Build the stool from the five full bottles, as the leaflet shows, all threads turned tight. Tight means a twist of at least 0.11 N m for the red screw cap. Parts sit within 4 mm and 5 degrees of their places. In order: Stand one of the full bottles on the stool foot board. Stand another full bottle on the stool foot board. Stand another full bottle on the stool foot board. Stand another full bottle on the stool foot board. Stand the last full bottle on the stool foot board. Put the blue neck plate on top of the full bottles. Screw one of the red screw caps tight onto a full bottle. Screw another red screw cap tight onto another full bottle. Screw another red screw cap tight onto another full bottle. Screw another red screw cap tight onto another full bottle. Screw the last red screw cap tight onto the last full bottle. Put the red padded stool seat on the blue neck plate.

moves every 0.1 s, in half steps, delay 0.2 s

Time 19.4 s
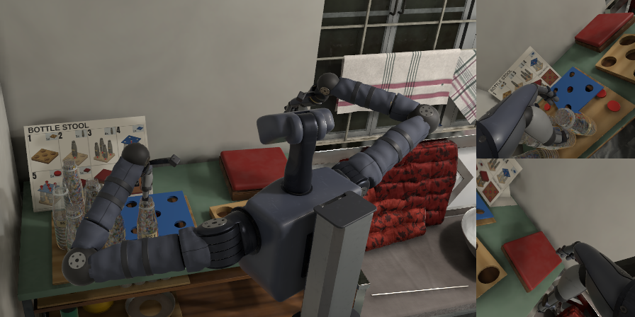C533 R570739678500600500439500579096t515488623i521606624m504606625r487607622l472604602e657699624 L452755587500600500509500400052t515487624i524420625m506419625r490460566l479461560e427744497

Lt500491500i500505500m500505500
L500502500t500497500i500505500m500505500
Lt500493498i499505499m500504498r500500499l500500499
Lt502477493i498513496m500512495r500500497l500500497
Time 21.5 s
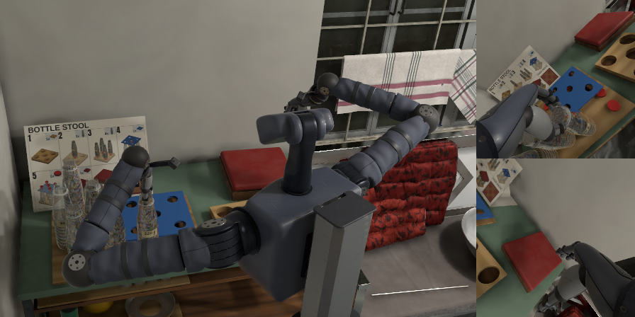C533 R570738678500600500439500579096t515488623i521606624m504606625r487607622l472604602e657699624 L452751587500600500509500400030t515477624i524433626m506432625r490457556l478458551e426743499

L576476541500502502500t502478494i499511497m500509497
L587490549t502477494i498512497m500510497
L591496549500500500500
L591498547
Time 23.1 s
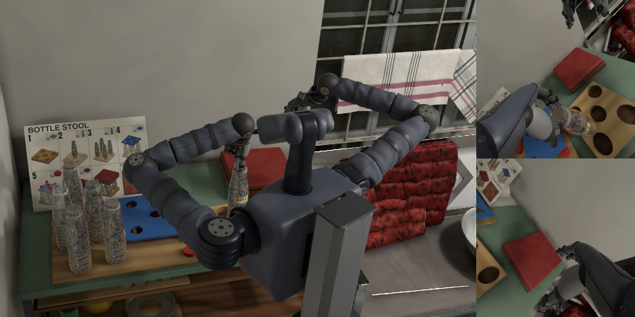C533 R570739678500600500439500579096t515488623i521606624m504606625r487607622l472604602e657699624 L526746626499600499509499400029t515477624i524433626m506432626r490457556l478458551e456717572

L537512521e533488520
L513506506e511494506
hold
hold
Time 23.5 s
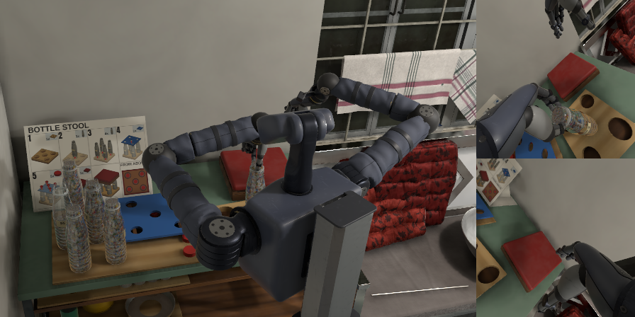C533 R570739678500600500439500579096t515488623i521606624m504606625r487607622l472604602e657699624 L536749631500600499509499400029t515477624i524433626m506432626r490457556l478458551e463715577

hold
hold
hold
L500498500
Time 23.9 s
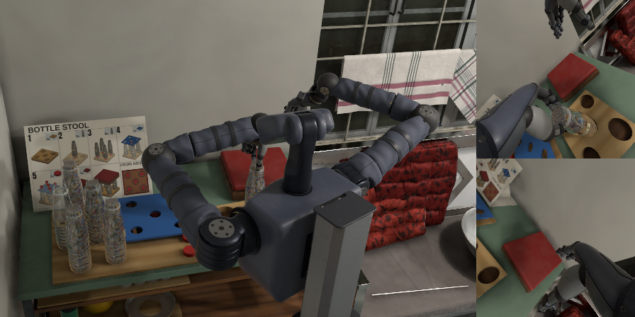C533 R570739678500600500439500579096t515488623i521606624m504606625r487607622l472604602e657699624 L535749631500600500509500400029t515477624i524433626m506432626r490457556l478458551e463715577

L500498500
hold
hold
L502504502e498492498
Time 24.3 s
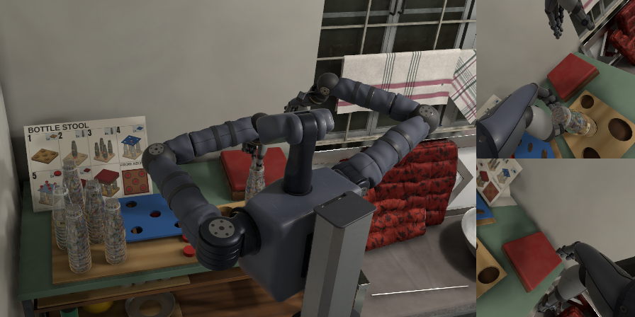C533 R570739678500600500439500579096t515488623i521606624m504606625r487607622l472604602e657699624 L535749631500600500509500400029t515477624i524433626m506432626r490457556l478458551e463715577

L501512506e500490498
L499516504e498494498
L498520500e498496498
L500522498e496498497
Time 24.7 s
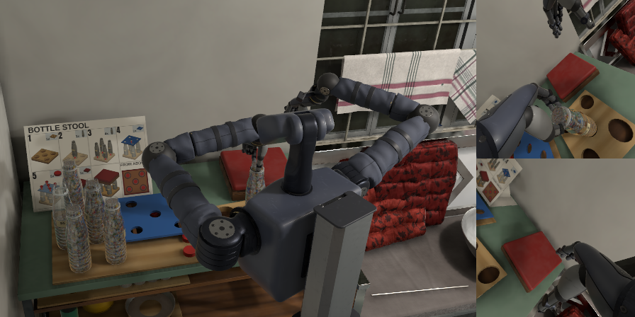C533 R570739678500600500439500579096t515488623i521606624m504606625r487607622l472604602e657699624 L536751632500600500509500400029t515477624i524433626m506432626r490457556l478458551e463714576

L500524498
L501518496
L500514498
hold
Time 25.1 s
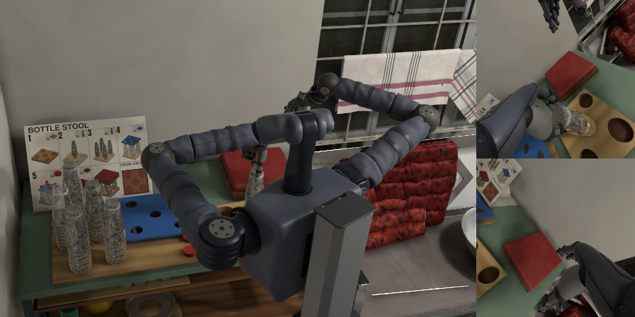C533 R570739678500600500439500579096t515488623i521606624m504606625r487607622l472604602e657699624 L536756632500600500509500400029t515477624i524433626m506432626r490457556l478458551e463715576

L498502498
Lm499510496
hold
L500504500t502484496i499509497m500507497
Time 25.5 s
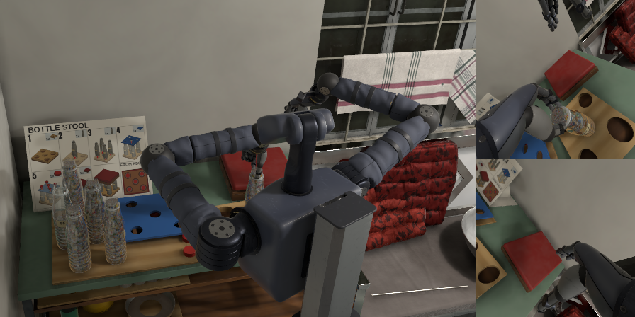C533 R570739678500600500439500579096t515488623i521606624m504606625r487607622l472604602e657699624 L536757631500600500509500400029t515477624i524433626m506433625r490457556l478458551e462715576

L500502500t501494499i500503499m501502499
L500498500t500501500i500499500m501499500
L500496500t500502500i500497500m500498500
L500490500t500503500i500497500m500497500
L498468500t500503500i500496500m500496500
L491448496t500510500i500488500m500488500r500502504l500502504
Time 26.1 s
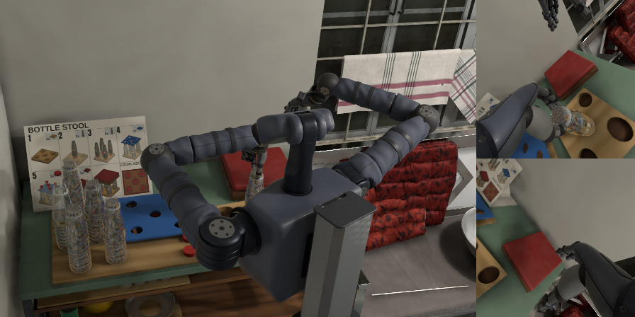C533 R570739678500600500439500579096t515488623i521606624m504606625r487607622l472604602e657699624 L536756631500600500509500400034t515480624i524430625m506431625r490457556l478458551e462715576

L453454479t500514500i500484500m500484500r500501504l500501503
L410472459500502500500t500510500r500502507l501502505
L386488448t500505500l500500503e407510418
L380496447500502500500r500500503l500500503e410514406
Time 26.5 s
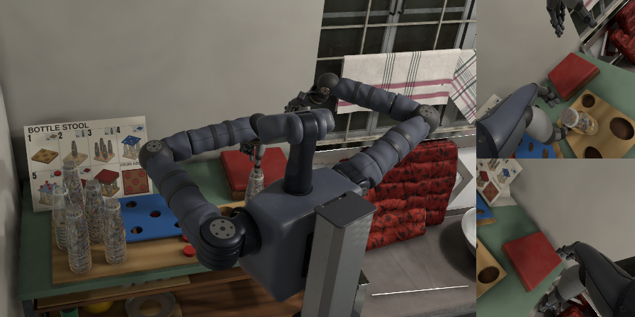C533 R571739678500600500439500579096t515488623i521606624m504606625r487607622l472604602e657699624 L529747629500600500508500400060t515491624i524416625m506416625r490458560l478459554e454712569

L384498448r500500502l500500502e419518400
L388498449498502500500r500500502
L388498449498502500500
L384500448r500500501l501500501
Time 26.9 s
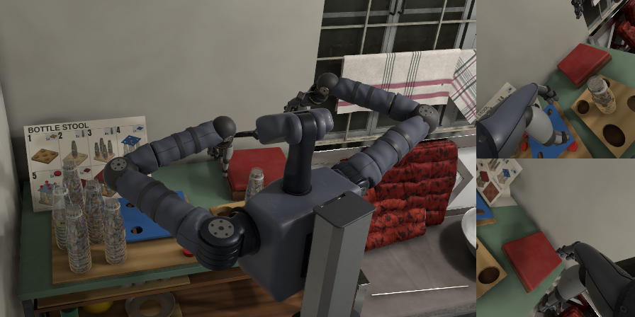C533 R570739678500600500439500579096t515488623i521606624m504606625r487607622l472604602e657699624 L503746617500600500507500400066t515494624i524413625m506413625r490459564l478460558e435717547

L384500448500502500500
L384498448
L386498448500502502500l500501501e483516385
L385498450
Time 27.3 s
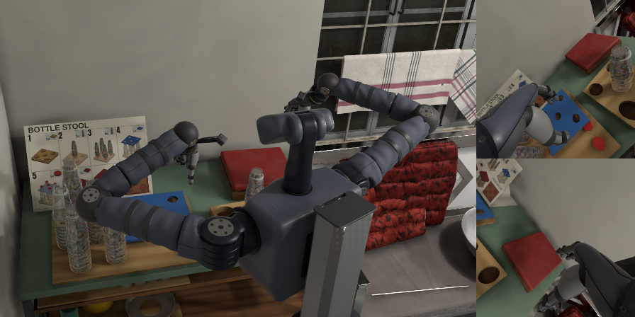C533 R570739678500600500439500579096t515488623i521606624m504606625r487607622l472604602e657699624 L477746606500600500505500400066t515494624i524413625m506413625r490459566l479460559e426723521

L383498450498502500500
L383500450
L384504448500502500500
L389506451
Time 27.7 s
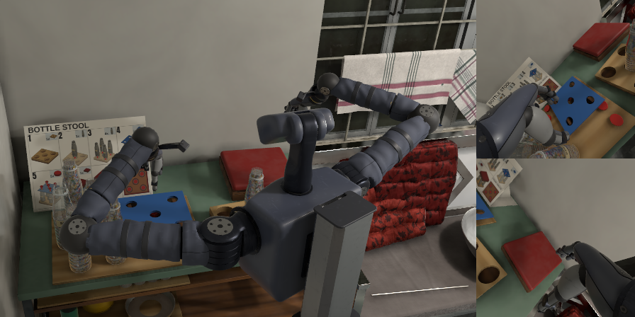C533 R570739678500600500439500579096t515488623i521606624m504606625r487607622l472604602e657699624 L451746595500600500504500400066t515494624i524413625m506413625r490459566l479461560e425727499

L412510459500502502500
L438512472
L468510486
L491504496
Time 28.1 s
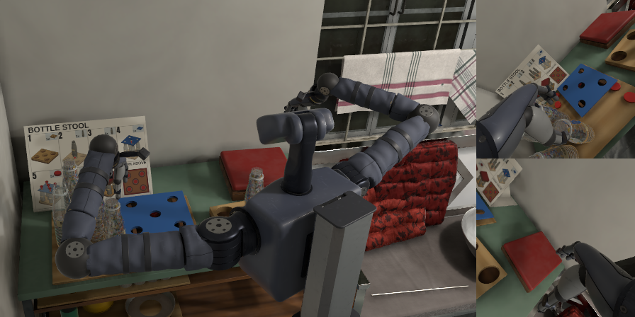C533 R570738678500600500439500579096t515488623i521606624m504606625r487607622l472604602e657699624 L429747586500600500503500400066t515494624i524413625m506413625r490460566l479461560e427729488

hold
hold
hold
L500524498t500496500i500504500m500504500
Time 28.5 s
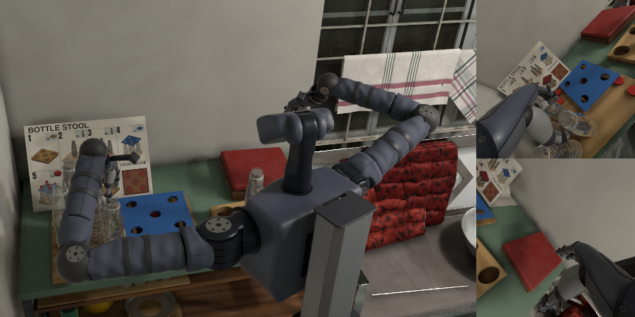C533 R570739678500600500439500579096t515488623i521606624m504606625r487607622l472604602e657699624 L427748585500600500503500400066t515494624i524413625m506413625r490460566l479461560e427729487

L500546498t500488500i500512500m500512500
L500544498t500488500i500512500m500512500
L500528498t500489500i499512500m500512500
L500514498t500490500i499511500m500511500
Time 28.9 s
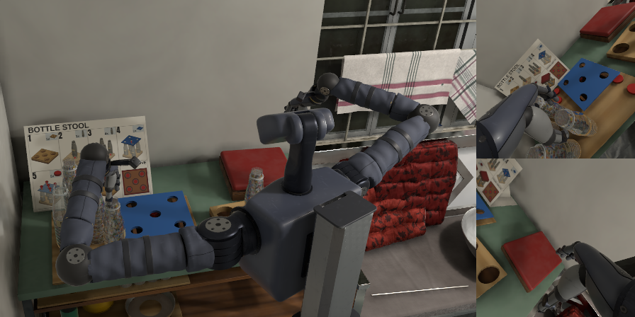C533 R570739678500600500439500579096t515488623i521606624m504606625r487607622l472604602e657699624 L427755585500600500502500400051t515486625i524421625m506421625r490459566l479461560e428731485

Lt500491500i500505500m500505500
Lt500501500i500504500m500504500
Lt501485496i499508498m500507497r500500499l500500499
Lt503470489i498516495m499515494r500500497l501500497
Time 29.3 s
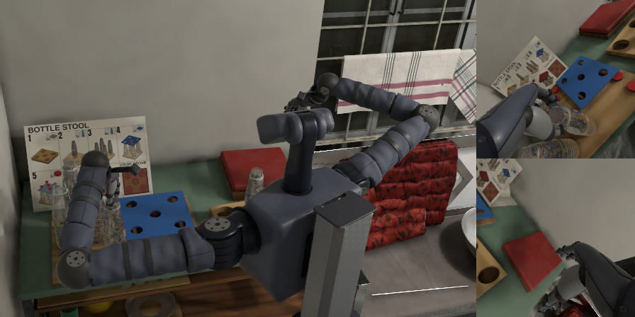C533 R570738678500600500439500579096t515488623i521606624m504606625r487607622l472604602e657699624 L427757584500600500503500400033t515478625i524431626m506431626r490459566l479461560e428732484

Lt504462485i498518494m499517493
Lt503465487i498517494m499516493r500500497l501499497
Li498518494m500518493r500500497l501499497
L500500500t502469489i498517495m500516494
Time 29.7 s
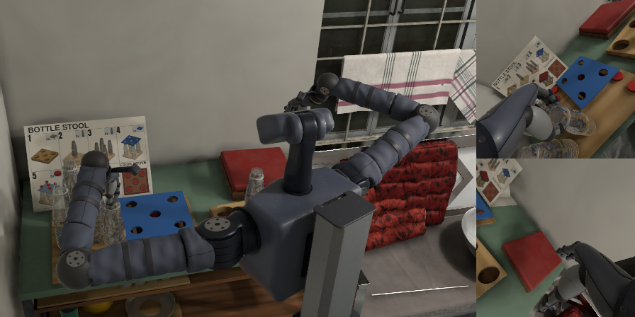C533 R570739678500600500439500579096t515488623i521606624m504606625r487607622l472604602e657699624 L427757584500600500503500400029t516476624i524433625m506432625r490460563l479461556e428732484

Lt502472491i498515496m500515495r500500497l500500498
Lt502475493i497513497m499513496l500500498
Lt501478494i498512497m499511496r500499497l500500498
Lt501481495i498510497m500510496l500499498
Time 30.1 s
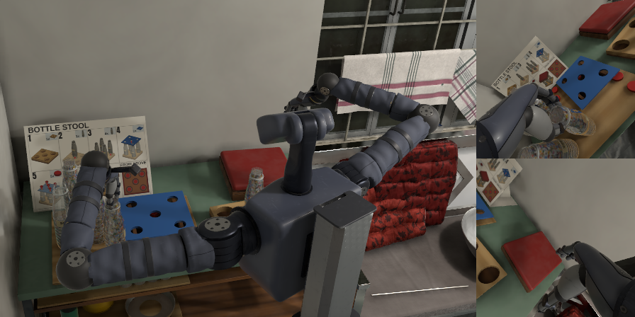C533 R570738678500600500439500579096t515488623i521606624m504606625r487607622l472604602e657699624 L427757584500600500503500400029t516476624i524433626m506432625r490460559l479460553e428732484

Lt501483496i499509498m500509497
L500498500t501484497i499508498m500508498r499499499
L500488500t501483496i499509498l500499499
L500474500t501481495m500509497r500499499e497488506
L500456500r500499499e494482509
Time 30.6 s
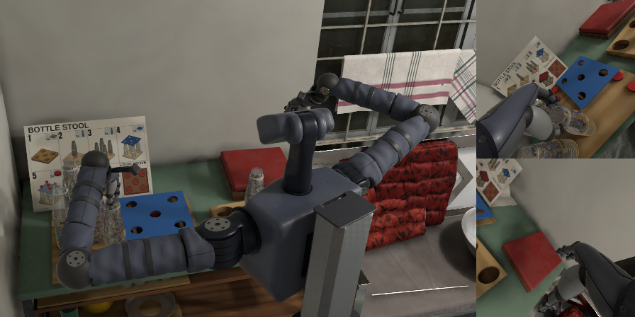C533 R570739678500600500439500579096t515488623i521606624m504606625r487607622l472604602e657699624 L427757584500600500503500400030t515478625i524433626m506432626r490458557l479459551e428731484

L508444501t501483496r500499499
L542452516
L576470530500502500500
L598486532500504500500
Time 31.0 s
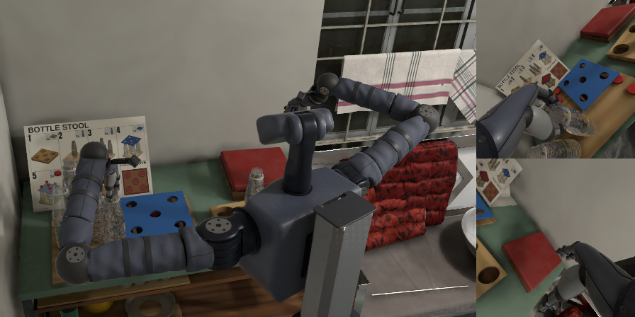C533 R570738678500600500439500579096t515488623i521606624m504606625r487607622l472604602e657699624 L428748585500600500503500400030t515477624i524433626m506432626r490457556l478458551e427728488

L606494530500506500500
L610496522500508498500e493488548
L609498518500506498500e494484552
L609500514500506500500e495484558
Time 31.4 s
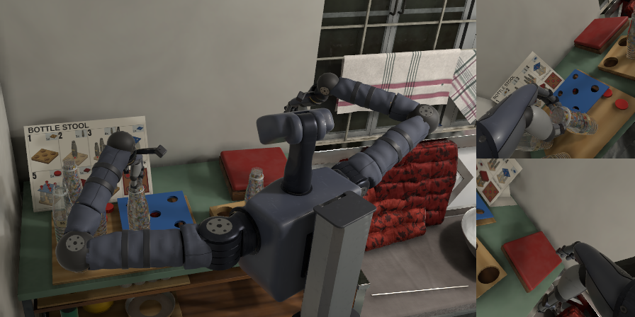C533 R570739678500600500439500579096t515488623i521606624m504606625r487607622l472604602e657699624 L450745591500600500499500400030t516477625i524433626m506432626r490457556l478458551e425726498

L612498513500506500500
L612498513500506500500
L610498512500506500500
L610500510500508498500
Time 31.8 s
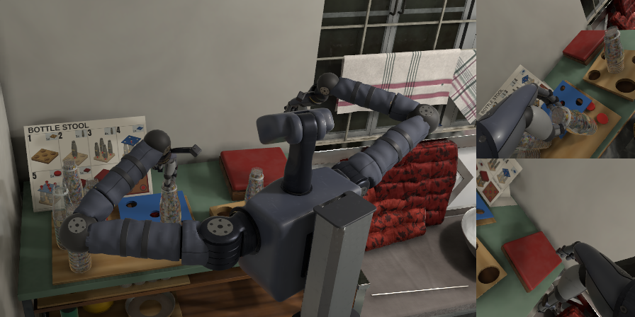C533 R570739678500600500439500579096t515488623i521606624m504606625r487607622l472604602e657699624 L474745594500600500495500400030t516477625i524433626m506432626r490457556l478458551e425723513

L610500510500508498500
L610498512498506500500e530464601
L609498516500506500500e542460603
L609498518500506500500
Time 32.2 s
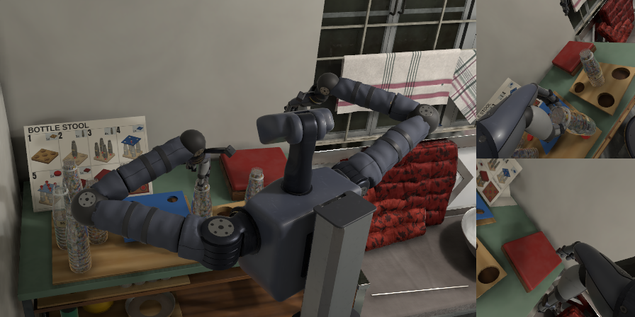C533 R570738678500600500439500579096t515488623i521606624m504606625r487607622l472604602e657699624 L499745597500600500489500401030t516477625i524433626m506432626r490457556l478458551e430717535

L608498522500506498500
L607498526500506498500
L606498532500506500500
L603498539500506500500
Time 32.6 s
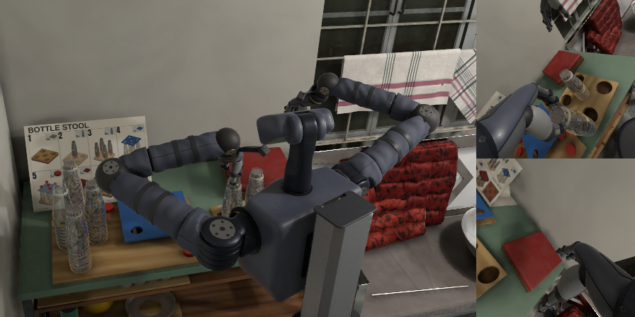C533 R570739678500600500439500579096t515488623i521606624m504606625r487607622l472604602e657699624 L523745601500600500485500401030t516477625i524433626m506432626r490457556l478458551e444709557

L599500545502508498500
L594502554502508498500e581482558
L585506558500506498500e580460539
L567510553500504498500e567450521
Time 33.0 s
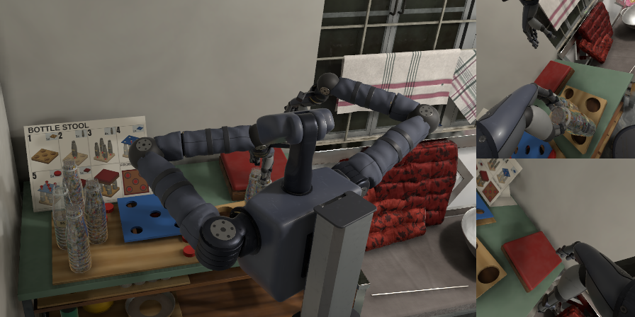C533 R570739678500600500439500579096t515488623i521606624m504606625r487607622l472604602e657699624 L546746610500600500480500402030t516477625i524433626m506432626r490457556l478458551e463705573

L547514541502504500500e549458509
L522510522e526472501
hold
hold
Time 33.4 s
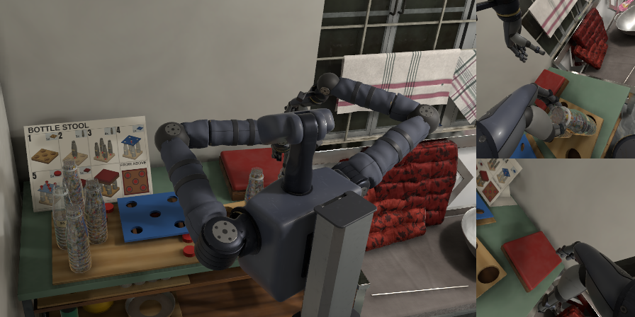C533 R570739678500600500439500579096t515488623i521606624m504606625r487607622l472604602e657699624 L559749620499600499476499403030t516477625i524433626m506432626r490457556l478458551e475696576

hold
hold
hold
L502504502e502494498
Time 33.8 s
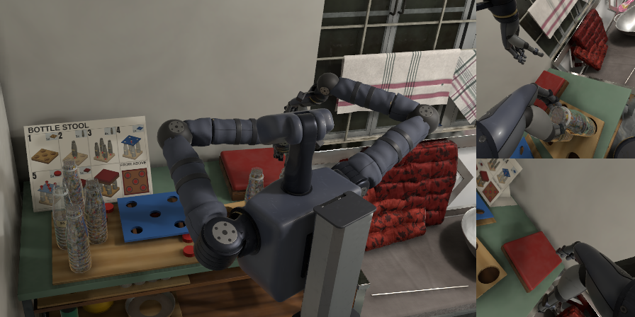C533 R570739678500600500439500579096t515488623i521606624m504606625r487607622l472604602e657699624 L559749620500600500476500403030t516477625i524433626m506432626r490457556l478458551e474696576

L501512504e506492499
L502516502e507488497
L500518500e505490497
L500522498e502500500
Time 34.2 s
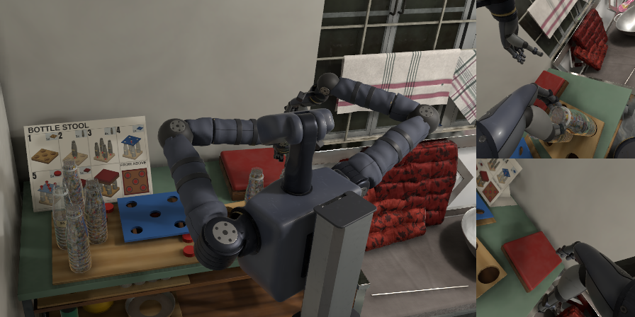C533 R570739678500600500439500579096t515488623i521606624m504606625r487607622l472604602e657699624 L559751621500600500476500403030t516477625i524433626m506432626r490457556l478458551e475694576

L498524498e499508504
L498520500e499508504
L498514500e500504502
hold
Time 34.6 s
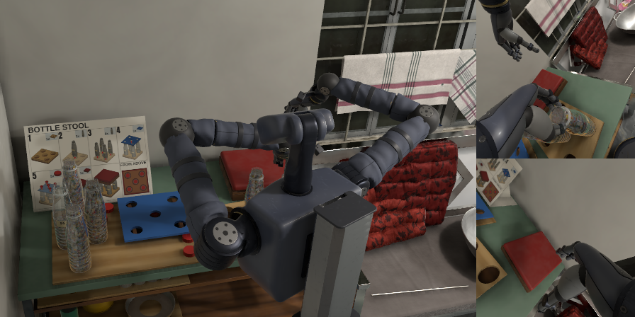C533 R570738678500600500439500579096t515488623i521606624m504606625r487607622l472604602e657699624 L559756621500600500476500403030t516477625i524433626m506432626r490457556l478458551e476695576

hold
L500502500
hold
L500504500t501487497i498507498m500506498
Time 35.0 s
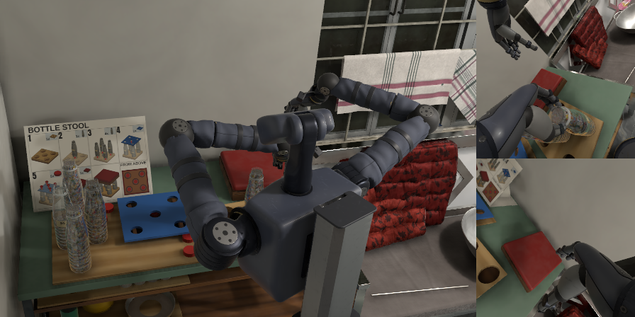C533 R570739678500600500439500579096t515488623i521606624m504606625r487607622l472604602e657699624 L559757621500600500476500403030t516478624i524433626m506433625r490457556l478458551e476695576

L500502500t500496499i499502499m500502499
L500498500t500501500i500499500m500499500
L500496500t500501500i501498500m500498500
L500490500t500502500i500497500m500497500
L498468500t500504500i500496500m500496500
L488448500t500511500i500487500m500488500r500500503l500501504e494462477
L447454502500496500500t500514500i500483500m500484500r500501504l500501503e463458457
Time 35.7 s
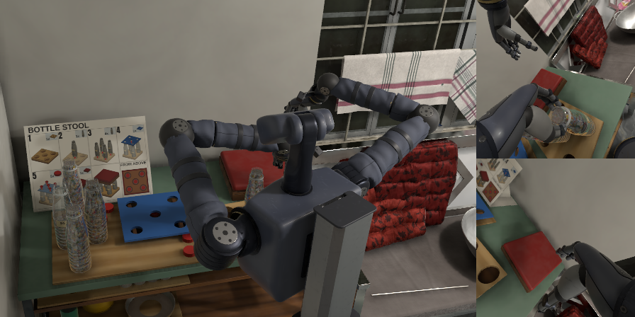C533 R570739678500600500439500579096t515488623i521606624m504606625r487607622l472604602e657699624 L559755621500600500476500403036t515481625i524430626m506430625r490457556l478458551e475694576

L401472506500492500500t500510500r500502507l501502505e424494451
L375488507500490498500r500501504l500500503e406522448
L368498508500490500500t500501500r500499503l500500503e409524440
L371500506500490500500r500500502l500500502e418522436
